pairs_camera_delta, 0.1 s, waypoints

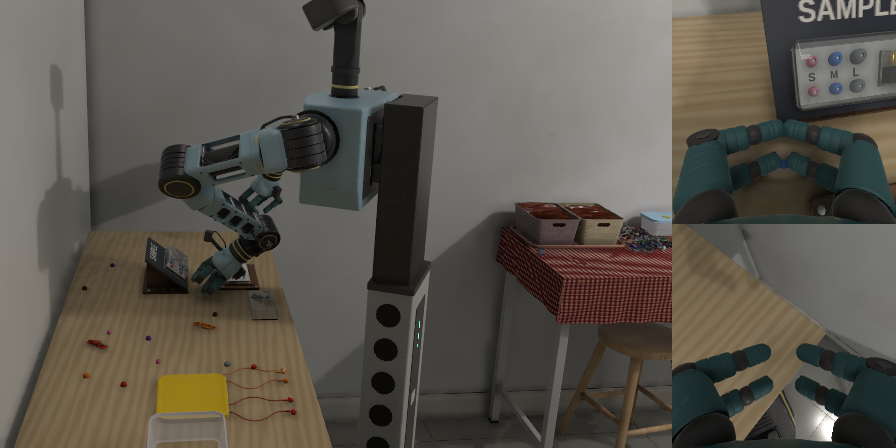R -237 -35 2453, -37 77 52, 66 -18 73, 21, tips 19 -19 109, 19 18 109, -19 18 109, -19 -18 109. L -344 154 2035, -78 60 16, -2 -28 96, 0, tips 19 6 109, 19 -7 109, -19 -11 109, -19 10 109. Base. Camera 765, 6 -96 -29

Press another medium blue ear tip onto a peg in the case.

R: position x=+0 y=+0 z=-1 rotation rx=-0.2 ry=-0.5 rz=-0.6 thumb thumb_x=+0 thumb_y=+0 thumb_z=+0 index index_x=+0 index_y=+0 index_z=+0 middle middle_x=+0 middle_y=+0 middle_z=+0 ring ring_x=+0 ring_y=-1 ring_z=+0 | L: position x=+7 y=+8 z=-6 rotation rx=-1.8 ry=+14.8 rz=-9.9 thumb thumb_x=+0 thumb_y=-1 thumb_z=-1 index index_x=+0 index_y=+1 index_z=-1 middle middle_x=+0 middle_y=+2 middle_z=-1 ring ring_x=+0 ring_y=-3 ring_z=-1 | base forward=+0 left=+0 turn_left=+0.0
